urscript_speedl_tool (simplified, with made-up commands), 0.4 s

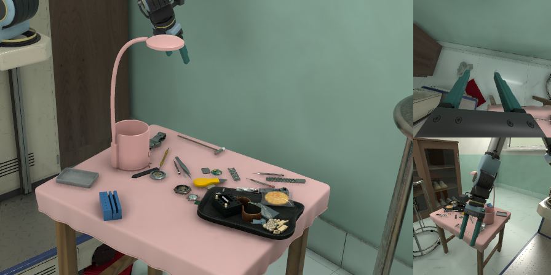R -61 655 1818, 25 85 46, 78 11 -62, 57. Camera 825, 2 45 89, 100 -4 0

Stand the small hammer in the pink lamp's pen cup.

speedl(in_tool([-0.091, 0.201, 0.050, -0.65, -0.30, 0.62]), a=5)
rq_move(73)
